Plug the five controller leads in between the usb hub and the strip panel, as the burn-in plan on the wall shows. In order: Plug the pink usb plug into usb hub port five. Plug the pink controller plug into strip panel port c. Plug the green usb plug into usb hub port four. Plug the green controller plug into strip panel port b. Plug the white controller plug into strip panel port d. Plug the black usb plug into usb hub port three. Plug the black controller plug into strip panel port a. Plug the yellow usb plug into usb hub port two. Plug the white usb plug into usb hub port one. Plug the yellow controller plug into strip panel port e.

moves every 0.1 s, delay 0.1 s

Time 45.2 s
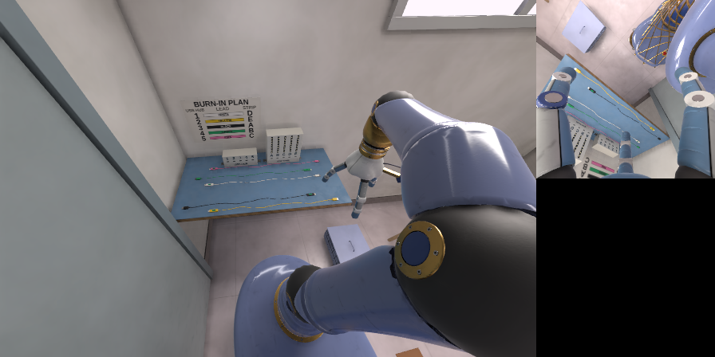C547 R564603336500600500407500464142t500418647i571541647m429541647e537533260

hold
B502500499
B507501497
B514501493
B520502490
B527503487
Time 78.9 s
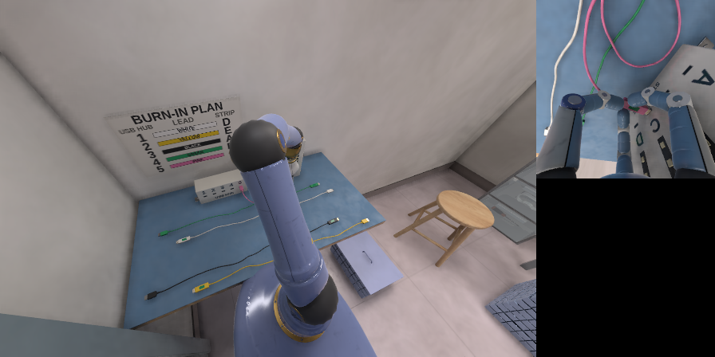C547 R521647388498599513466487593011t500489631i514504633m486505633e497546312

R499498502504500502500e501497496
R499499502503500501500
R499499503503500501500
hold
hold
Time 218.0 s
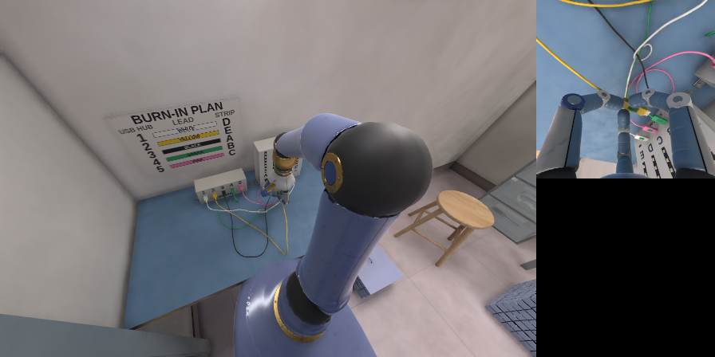C547 R515636358496600507465492593012t500488631i513505632m485506633e528532284

R543502522t500503499
R542503524t500503498e531509519
R540505529i491497495e531512522
R534507532
R522510536501499500500t500503498e533521530
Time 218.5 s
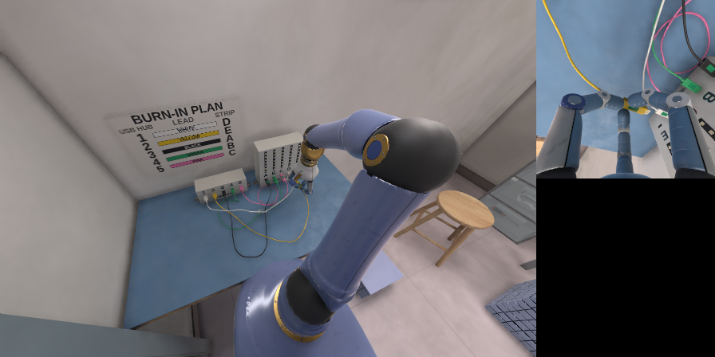C547 R537638371496600506465493593011t500489631i513505633m485505634e545536295

R510512537e529523533
R500513534e521522531
R494512527e514520527
R492509520m510497494
R494506514
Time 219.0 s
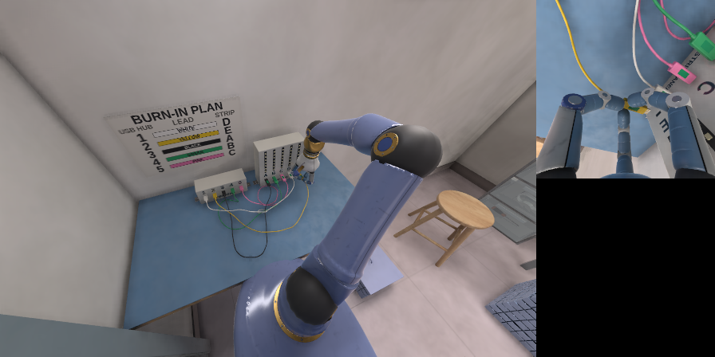C547 R541645388496600506464493593011t500489631i513504633m485505634e559548310

R496503507
hold
hold
hold
R500502503504501498500
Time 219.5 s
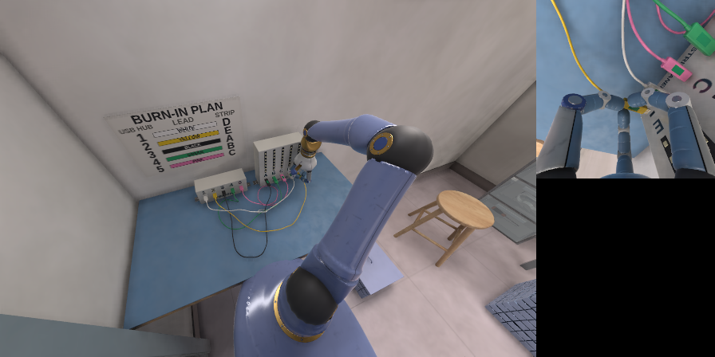C547 R539646390496600507464492593011t500489631i513504633m485505634e559550314

R500504505507501497500
R499503506506501497500
R498502505504500498500e501501501
R498500504e505504502
R499500503501500500500e505504502
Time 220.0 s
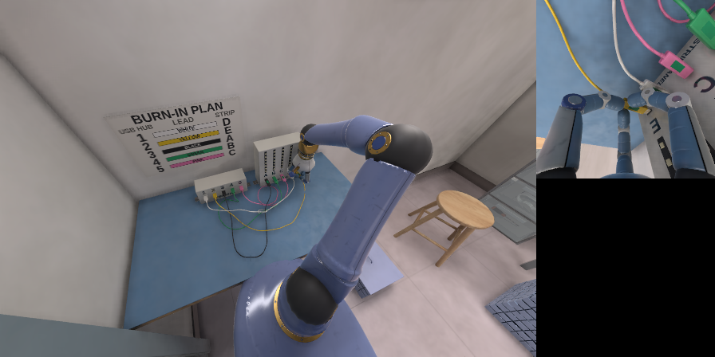C547 R539648393500599515464486592011t500489631i513504633m485505634e558549313

R499499503503500501500
R499499502505500502500
R499499502504500502500
R499499502502500501500
hold
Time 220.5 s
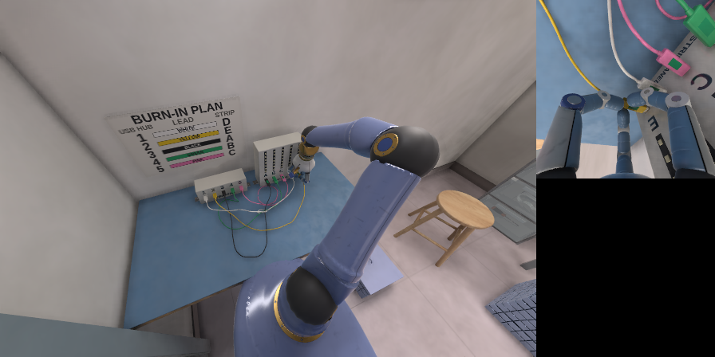C547 R539647394499598520465481592011t500488631i513503633m485504634e559549312

R499500503501500501500
hold
R499499503501499500500
R499499503501499500500
hold
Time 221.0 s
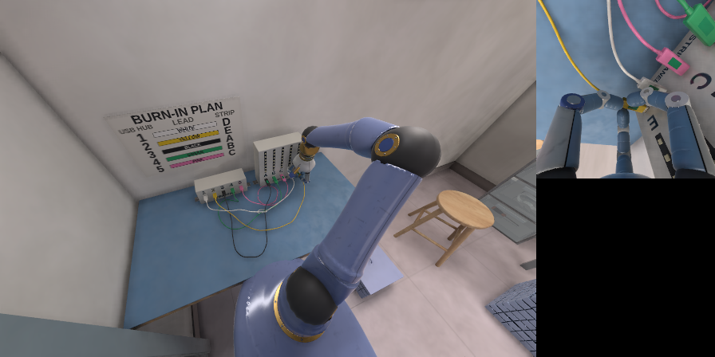C547 R539647395498598521464480591011t500488631i513503633m486504633e560549312

hold
hold
R498500504501500501500t500506498i488498493m512497493
R498499505502500501500t500506497i488498492m513497492
R497499506503500501500
R497499507m512498492
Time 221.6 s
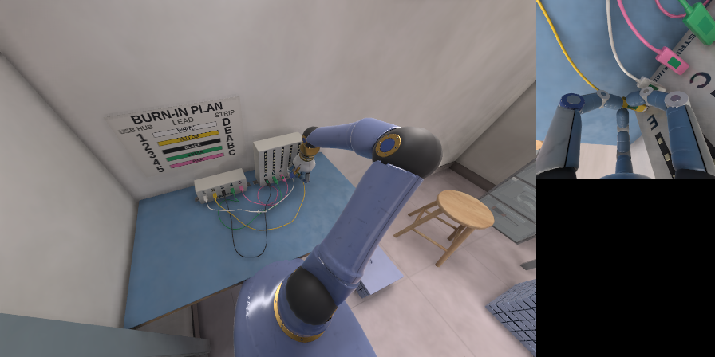C547 R539647395497597523465478591011t500487632i514502633m486503634e560549312

R497499507
R497499508502500501500
R497499507
hold
hold
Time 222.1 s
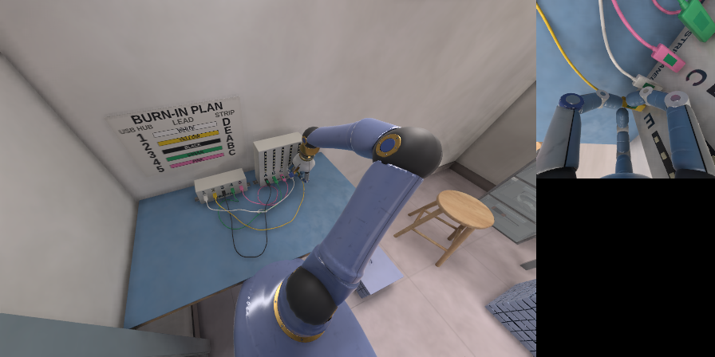C547 R538647396496597524465476591012t500486632i514502633m486503633e560549312

R499499501i489497493m511497493
R501498498t500503498i493500495m507499495
R502497495t500496500i501504498m500504498
R503495492t500490501i507507499m494507499
R504490489t500489502i507508501m494508500
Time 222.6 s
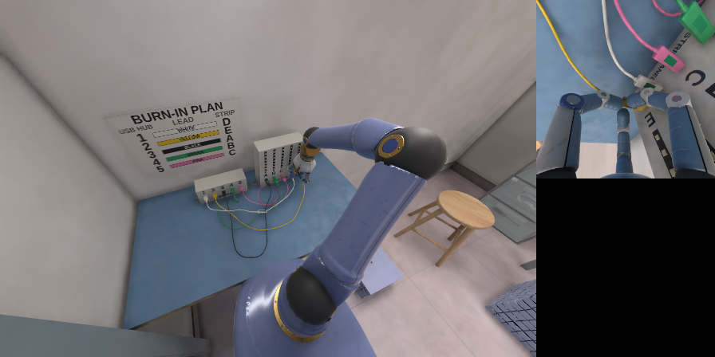C547 R539646394496597525465475590012t500486631i513504631m487505632e560548310

R504486488t500498501i502504501m498503501
R499484484500497499500t500497500i503504500m497503500
R492482481501493498500t500492500i507505500m493505500
R485481479502488497500t500491500i508505500m492505500
R481480478502484497500
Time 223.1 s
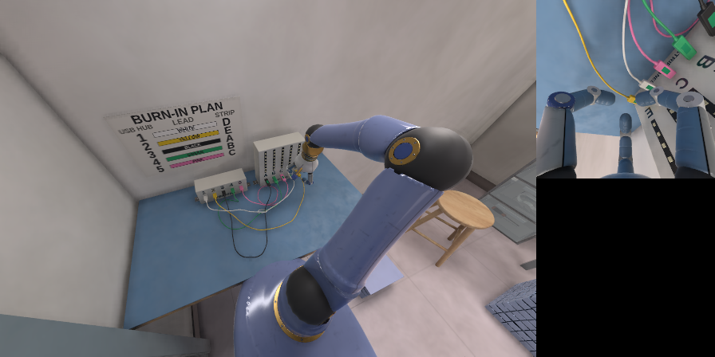C547 R538638386497596527458474587035t500474633i522513632m478513632e558543300

R478480480502483496500e485487476
R475481482502483496500e484488478
R472482484503483497500e487491480
R472482486503482497500e492494482
R471482487503482497500e497497486
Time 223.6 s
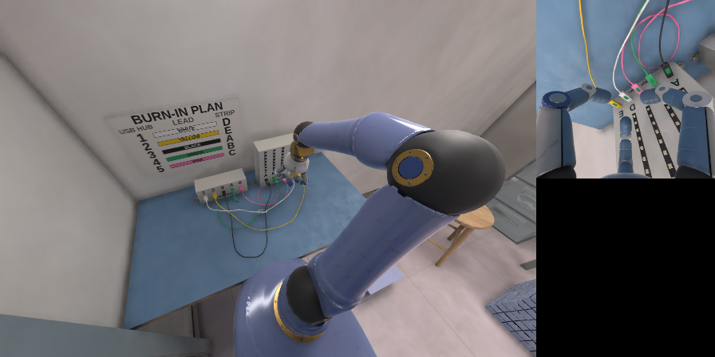C547 R524628377495595530432474569044t500470633i526515632m474515633e550536287

R470483488503483497500e502499489
R470483487503483496500e506501491
R470482487503482496500e509502494
R471482486502482497500e510503495
R472482486502483497500e509503497
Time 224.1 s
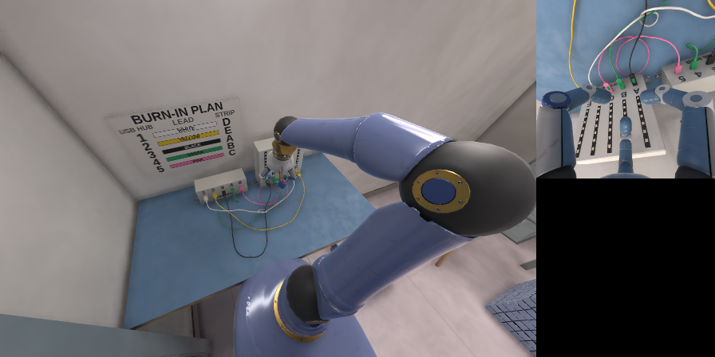C547 R506617369491594534410477538044t500470633i526515632m474515633e551535280

R474483487503484497500e509503499
R476484487503485497500
R481487489502488498500
R485490491501491499500
R492494495500495499500
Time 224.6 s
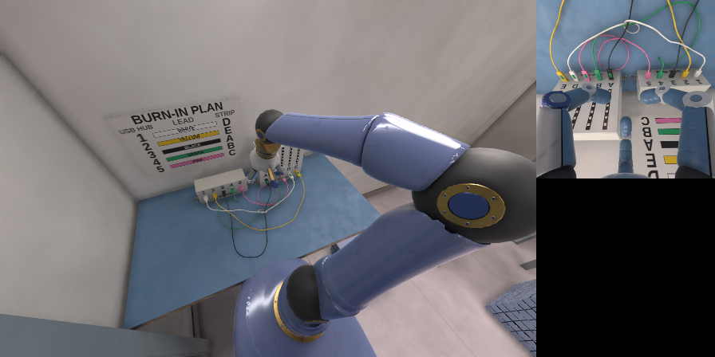C547 R495610363487593535403481516044t500470633i526515632m474515633e554536280

R497498498500498500500
hold
hold
hold
hold
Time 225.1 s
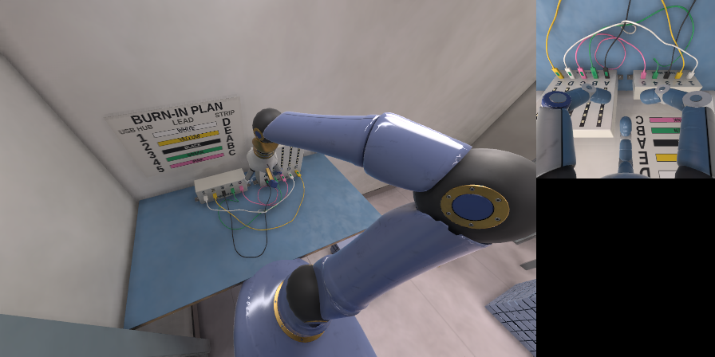C547 R494609362487593535403481513044t500470633i526515632m474515633e555537280

hold
hold
hold
hold
hold
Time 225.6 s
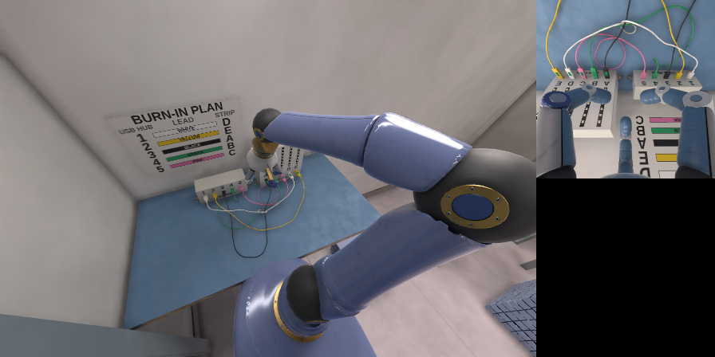C547 R494609362486593535403481513044t500470633i526515632m474515633e555537280

done
